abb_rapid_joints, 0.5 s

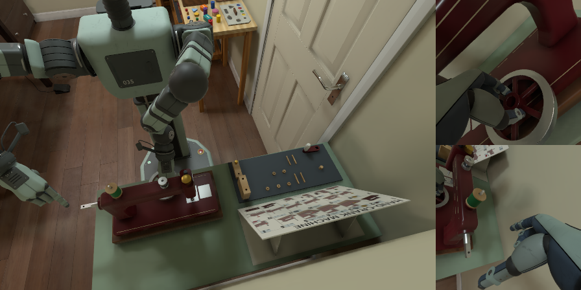R joints 146 63 48 117 50 -18 -72, 464 -242 311, -1 1 -100, 75 66 0, 61, tips 13 -10 103, 13 90 104, 5 37 62, -8 34 55. L joints 110 -10 44 122 53 42 40, 396 -4 74, 1 -16 -99, -100 0 -2, 13, tips 13 -21 104, 13 -57 105, 5 -37 53, -8 -36 47. Torso joints 781. Base. Camera 750 114 849, -52 12 -85, 24 97 0
T_ROB_R: MoveAbsJ [146.3,63.0,47.9,116.6,50.3,-17.7,-71.6], vmax, fine, tool0;
T_ROB_R: g_MoveTo 60.7;
T_ROB_R: Set_thumb [13.0,-10.2,103.4];
T_ROB_R: Set_index [12.7,89.5,103.6];
T_ROB_R: Set_middle [5.2,36.7,62.5];
T_ROB_R: Set_ring [-8.4,33.7,55.5];
T_ROB_L: MoveAbsJ [109.9,-9.7,43.9,121.8,53.0,42.0,39.7], vmax, fine, tool0;
T_ROB_L: g_MoveTo 13.1;
T_ROB_L: Set_thumb [12.7,-21.5,104.0];
T_ROB_L: Set_index [12.7,-57.0,105.3];
T_ROB_L: Set_middle [5.0,-37.3,52.6];
T_ROB_L: Set_ring [-8.4,-35.9,46.9];
Set_torso [781.2];
Set_base [0.0,0.0,0.0];

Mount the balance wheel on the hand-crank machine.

T_ROB_R: MoveAbsJ [146.3,63.0,47.9,116.5,50.3,-17.8,-71.7], vmax, fine, tool0;
T_ROB_R: g_MoveTo 37.9;
T_ROB_R: Set_thumb [13.0,3.3,105.1];
T_ROB_R: Set_index [12.7,67.9,105.6];
T_ROB_R: Set_middle [5.0,36.6,62.6];
T_ROB_R: Set_ring [-8.7,33.8,55.2];
T_ROB_L: MoveAbsJ [109.7,-9.8,43.9,121.5,53.0,41.9,39.7], vmax, fine, tool0;
T_ROB_L: g_MoveTo 15.4;
T_ROB_L: Set_thumb [12.4,-19.8,104.0];
T_ROB_L: Set_index [12.1,-58.5,105.3];
T_ROB_L: Set_middle [5.0,-37.3,52.5];
T_ROB_L: Set_ring [-8.4,-36.0,46.8];
Set_base [0.0,0.2,0.0];
